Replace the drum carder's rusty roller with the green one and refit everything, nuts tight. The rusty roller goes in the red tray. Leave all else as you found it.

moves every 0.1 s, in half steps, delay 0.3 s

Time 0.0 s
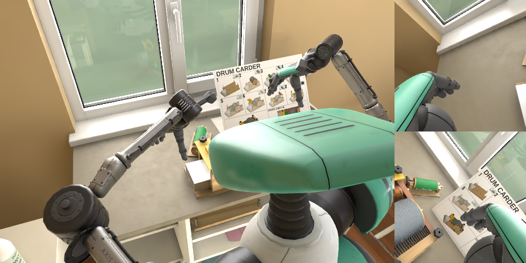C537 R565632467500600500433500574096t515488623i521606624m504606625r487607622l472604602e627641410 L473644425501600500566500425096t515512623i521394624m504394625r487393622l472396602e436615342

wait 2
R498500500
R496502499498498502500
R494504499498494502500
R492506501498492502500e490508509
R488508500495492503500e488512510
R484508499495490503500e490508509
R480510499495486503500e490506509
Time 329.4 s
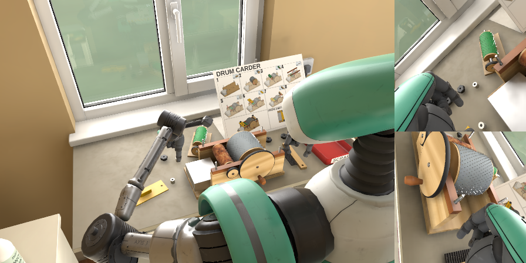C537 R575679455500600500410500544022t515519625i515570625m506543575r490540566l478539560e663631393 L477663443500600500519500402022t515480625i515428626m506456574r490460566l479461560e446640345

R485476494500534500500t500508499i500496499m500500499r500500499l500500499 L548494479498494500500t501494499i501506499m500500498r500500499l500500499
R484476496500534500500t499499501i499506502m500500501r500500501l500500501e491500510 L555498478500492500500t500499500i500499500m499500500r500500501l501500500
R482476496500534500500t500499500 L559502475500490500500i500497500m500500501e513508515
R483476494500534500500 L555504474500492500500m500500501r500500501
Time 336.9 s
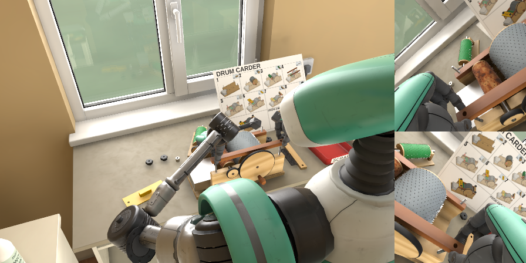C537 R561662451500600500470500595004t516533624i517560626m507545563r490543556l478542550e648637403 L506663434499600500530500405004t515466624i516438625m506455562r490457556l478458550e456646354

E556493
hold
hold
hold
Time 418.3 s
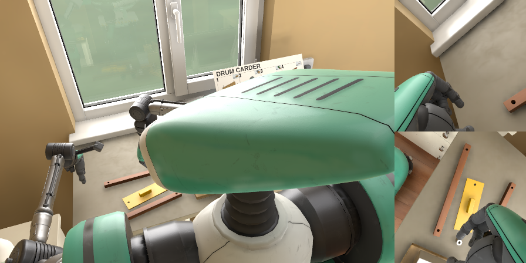C537 R463666430559579513421561488016t515525624i515569625m506544574r490540566l479539560e531610401 L392684443500600500530500405017t515476625i515430625m506457574r490460566l478461560e407645336

R503514524499524512500 L509504501
R503514524502524511500 L509502501
R503512524502524511500 L511502502500498500500
R503512521502524511500 L511504502
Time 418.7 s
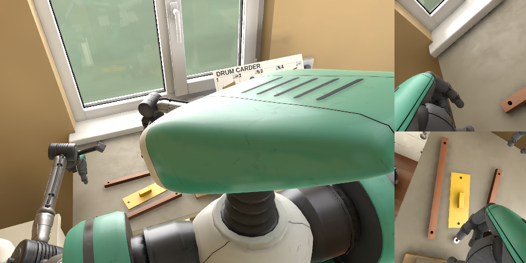C537 R463669434554584501416554503016t515525624i515569625m506544574r490540566l479539560e534612402 L393685443500600500530500405017t515476625i515430625m506457574r490460566l478461560e407646336

R504514522502524511500 L511504502
R503514524502524511500 L511504502
R503514524504524512500 L511504502
R504514522504524512500 L511504502
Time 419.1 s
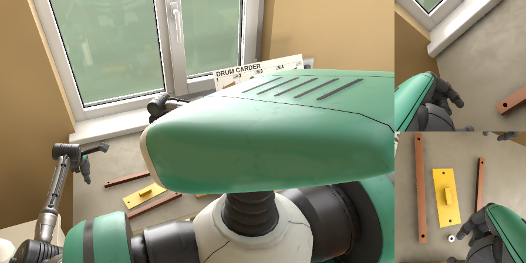C537 R463672439546589493413546519016t515525624i515569625m506544574r490540566l479539560e538614403 L395686444500600500531500405017t515476625i515430625m506457574r490460566l478461560e408647336

R504512522505524511500 L511506502
R504512522505524511500e517502507 L511506502
R503514521505524511500 L511506502
R504514522505524511500 L512504503
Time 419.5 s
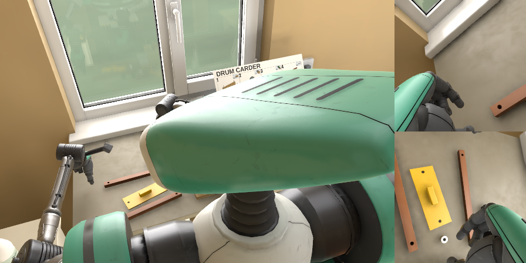C537 R463675444536592487415538536016t515525624i515569625m506544574r490540566l479539560e542617404 L398687444500600500531500405017t515476625i515430625m506457574r490460566l478461560e409647337

R504514522505524511500 L512504503500498500500
R504514522508524510500 L511504502
R504514519509524508500 L509504501
R504512519509524508500 L509504501
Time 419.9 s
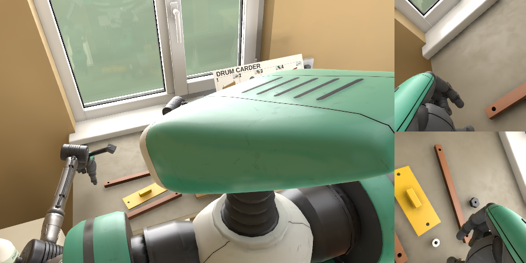C537 R464679450525596484422529555016t515525624i515569625m506544574r490540566l479539560e546618405 L400689445500600500532500405017t515476625i515430625m506457574r490460566l478461560e410648337

R503512521508524510500 L509504501
R503514521506524509500 L509504501
R506516521507524507500 L509504501
R506514521510524507500 L507502500
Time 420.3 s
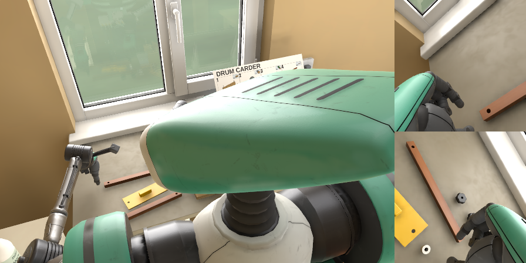C537 R464681454516598486430521568016t515525624i515569625m506544574r490540566l479539560e549620405 L402690445500600500532500405017t515476625i515430625m506457574r490460566l478461560e411649338

R504512519510524507500 L506502502
R501512520510524507500 L506502502
R501514520510524507500e498502499 L504502501
R502516518511524505500e498500499 L504502501
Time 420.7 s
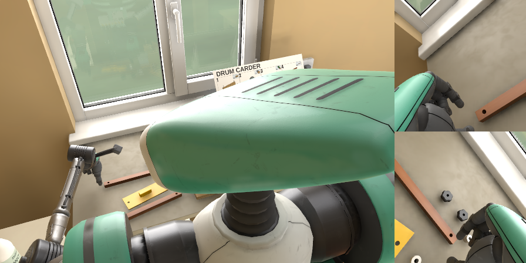C537 R464685458508599489443514581016t515525624i515569625m506544574r490540566l479539560e550622405 L404690446500600500532500405017t515476625i515430625m506457574r490460566l478461560e411649338

R504514519511524505500 L504500501
R502512518511522505500 L504500501
R503510517509520504500
R502506508506512502500
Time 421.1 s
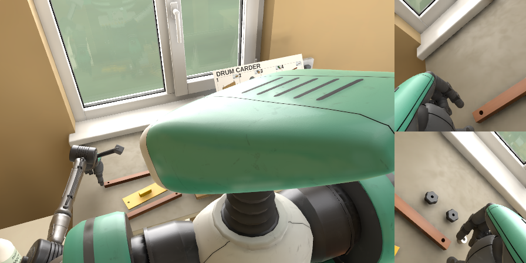C537 R464688464502600496461504592016t515525624i515569625m506544574r490540566l479539560e550622405 L405691446500600500532500405017t515476625i515430625m506457574r490460566l478461560e412650338

R501502503 L500500500
hold
hold
R488506492500502500500 L511506502
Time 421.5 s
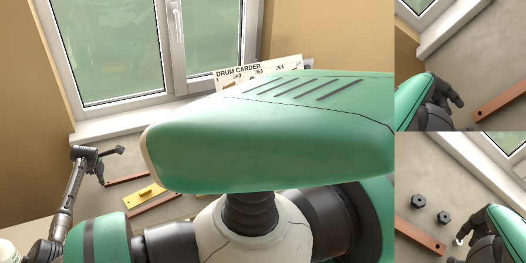C537 R465690466500600500467500595016t515525624i515569625m506544574r490540566l479539560e548623404 L405691446500600500532500405017t515476625i515430625m506457574r490460566l478461560e412650338

R480514487500504500500 L518516505500502500500
R482522488500504500500 L514526504500504500500
R490526493500504500500 L506528502500504500500
R497526498 L504524501
R498522499 L502518501
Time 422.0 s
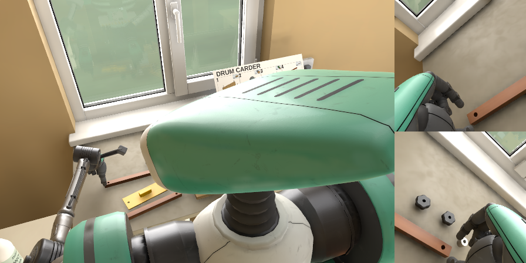C537 R461693464500600500469500595016t515525624i515569625m506544574r490540566l479539560e545625403 L407694447500600500531500405017t515476625i515430625m506457574r490460566l478461560e413651339

L500510500
hold
hold
hold
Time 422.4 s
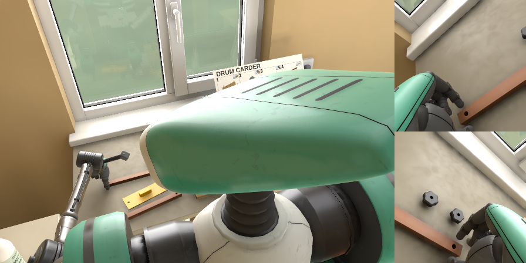C537 R461697463500600500470500596016t515525624i515569625m506544574r490540566l479539560e543627402 L408698447500600500530500404017t515476625i515430625m506457574r490460566l478461560e414651339

hold
Rt500502500i500497500 Lt500496500i500503500
Rt500504500i500495500 Lt500494500i500505500
Lt500494500
Rt500504500i500495500 Lt500495500i500505500
Rt500503500i500495500 Lt500495500i500505500
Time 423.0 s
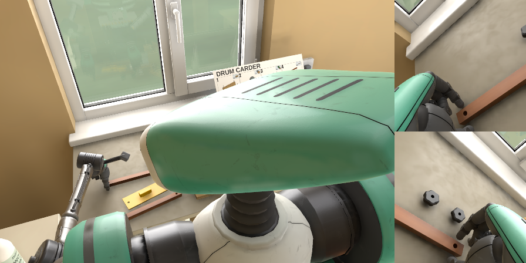C537 R461697463500600500470500596015t515525624i516567625m506544574r490540566l479539560e543627402 L408699447500600500530500404015t515474625i515432625m506457574r490460566l478461560e414652339

Rt500503500i500495500 Lt499495500i500505500
Rt499503500i500494500 Lt500499500i500502500
Rt500502500i501496499 Lt500492497i501508497m500500499r500500499l501500499
Rt501510497i502489496m500500498r500500498l500500498 Lt501485494i502515494m500500497r500500497l501500497
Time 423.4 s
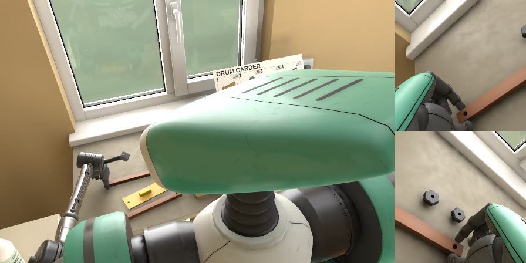C537 R461697463500600500471500596007t515530624i516562626m506544574r490540566l479539560e543627402 L408699447500600500530500404006t515468625i515437626m506457574r490460566l478461560e414651339

Rt502518494i503483493m500500497r500500497 Lt502479492i503519492
Rt502520493i503482492m500500497r500500497l501500497 Lt502480493i503518493m500500497r500500497l501500497
R501500498t502520493i503481492m500500497r500500497 Lm500500497r500500497l501500497
Rm500500497r500500497l501500498 Lm500500497r500500497
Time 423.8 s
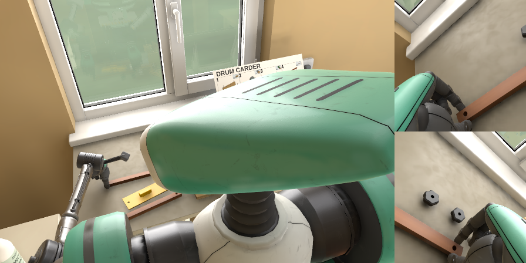C537 R461697463500600500471500596005t515531624i516559625m506544573r490540565l479539559e543627402 L408699447500600500530500405004t515467624i515439625m506456572r490460564l479461558e414652339

Rm500500497r500500497l500500498 Lm500500497r500500497l500500498
Rm500500497r500500497l500500498 Lm500500497r500500497l500500498
R500496500 L500498500
R500484500m500500497r500501497l500501498 L500484500m500500497r500499498l500499498
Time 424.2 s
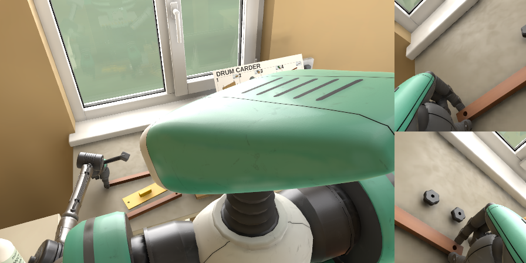C537 R461697463500600500470500596005t515531624i516559625m506544569r490540562l479539556e543627402 L408699447500600500530500405004t515466624i516439625m506456569r490460561l479461555e414652339

R500466500 L500466500
R500446500i503481493m500500497l500501498 L503444499m500500497r499499498l500499499
R502428501e516464513 L503428499
R505412503m500501498r499501499l500501499e519454515 L507412500
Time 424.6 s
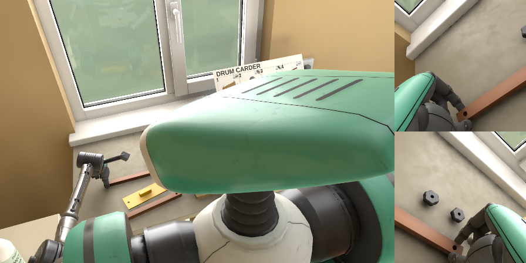C537 R461695463500600500471500596005t515531624i516559625m506544566r490540558l479540553e544626403 L408696447500600500530500404004t515466624i516439625m506456566r491460558l479460552e414651339

R509402504 L512404501m500499499r500498499l500499499
R518406502499498502500 L521406502500498500500
R523410501r500501499 L528410502
R532420502 L538420501
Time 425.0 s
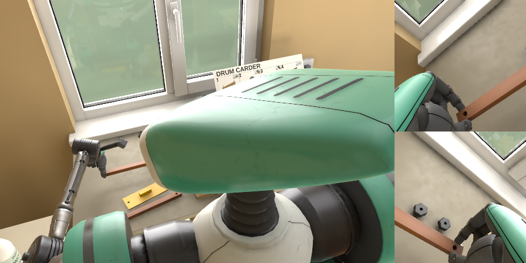C537 R462676464500600500470500596005t515532624i516559626m506545563r490541557l478541552e549617406 L409677447500600500530500405004t515466624i516439625m506456563r490459556l478459551e411646340

R541432503 L545432504
R551448503498498499500e549470506 L554448505
R558460503 L562460505e513486523
R565476503 L569476505500498500500
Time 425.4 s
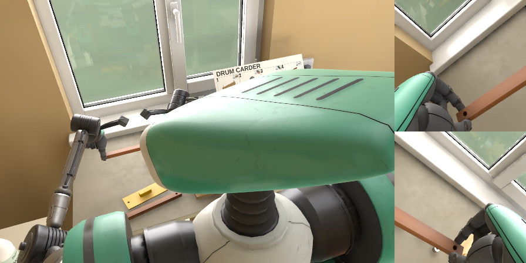C537 R468660465500600501470499595005t515532624i516559626m506545563r490542556l478542551e558611408 L415661447500600500531500405004t515466624i516439625m506455563r490457556l478459551e412642345

R571488502 L574486504
R580496503 L583496505
R585500506497498501500 L588500506
R577502503 L580500506
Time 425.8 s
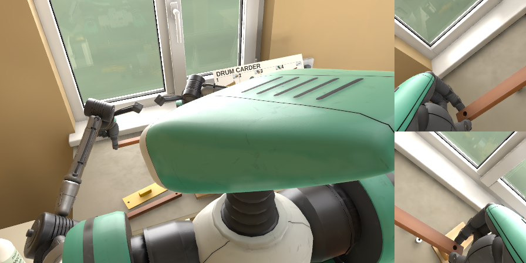C537 R484653466500600501469499595005t515532624i516559626m506545563r490542556l478542551e571607408 L431654448499600500532500405004t515466624i516439625m506455563r490457556l478459551e416641350

R564502502 L567500504
R545500501 L547500502
R526500501 L531500501501498498500
R510500499 L514500500
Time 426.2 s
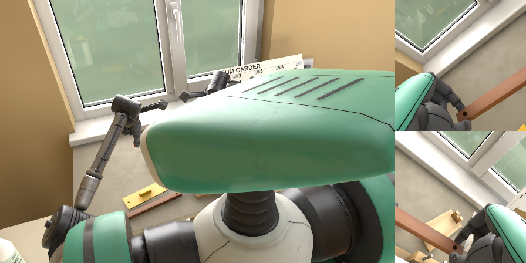C537 R499652467500600500468500595005t515532624i516559626m506545563r490542556l478542551e586608405 L446654449499600500532500405004t515466624i516439625m506455563r490457556l478459551e423642355

hold
R498502499
hold
Lt504481493l500499500
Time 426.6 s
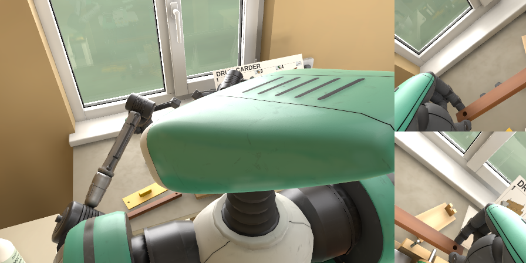C537 R504652467500600500468500595005t515532624i516559626m506545563r490542556l478542551e589609403 L452654449500600501533501406004t514466624i516439625m506455563r490457556l478459551e425642356

B500494500
B500483500
L506498502 B500472501
L514498504499502502500 B500463501
Rt504519494r500501499l500500499 B500455500
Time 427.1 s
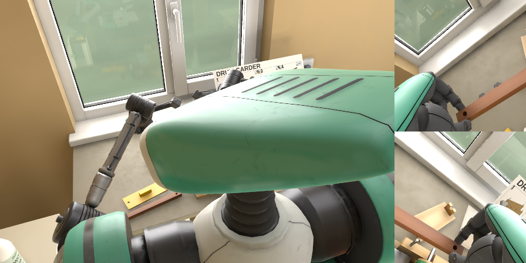C537 R506652468501600500468500595005t515532624i516559626m506545563r490542556l478542551e592609404 L453654450501600501533500405004t515466624i515439625m506455563r490457556l478458551e428642357

B499449500
B499447501
B500449501
B500452500
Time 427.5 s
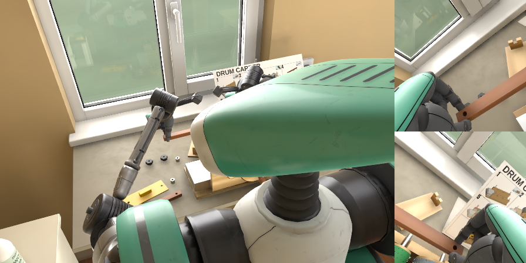C537 R526652474500600500468501595005t515532624i516559626m506545563r490543556l478542551e610609410 L473654456500600500532500405004t515466624i515439625m506455563r490457556l478458551e446642363

B500458500
B500467501
B500478500
B500489500
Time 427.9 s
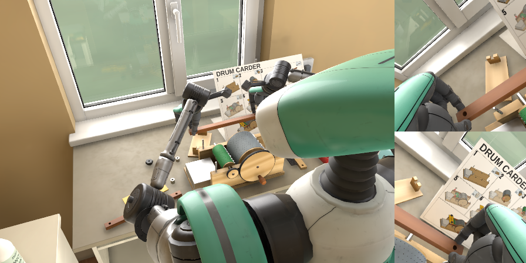C537 R546653480500600499468500595005t515532624i516559626m506545563r490543555l478542550e630609416 L493654462500600500532500405004t515466624i515439625m506455563r490457556l478458551e466642369

hold
hold
hold
hold
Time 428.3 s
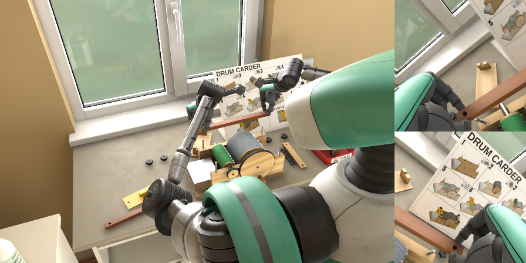C537 R551652482500600500468500595005t515532624i516559626m506545563r490543555l478542550e636609418 L498654464500600500532500405004t515466624i515439625m506455563r490457556l478458551e472642370

hold
hold
hold
hold
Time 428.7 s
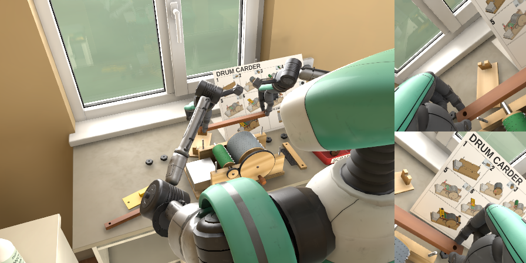C537 R551652482500600500468500595005t515532624i516559626m506545563r490543555l478542550e636609418 L498654464500600500532500405004t515466624i515439625m506455563r490457556l478458551e472642370

hold
R497516498 L501516498
R497532498 L501532498
R497538498 L501538498
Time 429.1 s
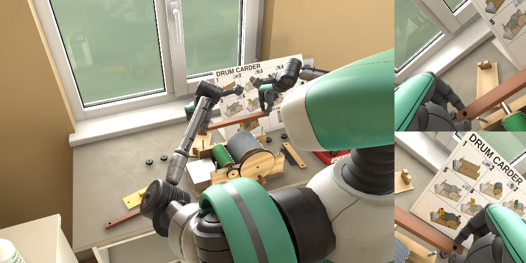C537 R551652482500600500468500595005t515532624i516559626m506545563r490543555l478542550e635609418 L498654464500600500532500405004t515466624i515439625m506455563r490457556l478458551e472642370

R497532498502498501500 L501532498
R497520498 L501518498t505481493i503517494
L500506500
R498500499500500500500 L500500500500500500500
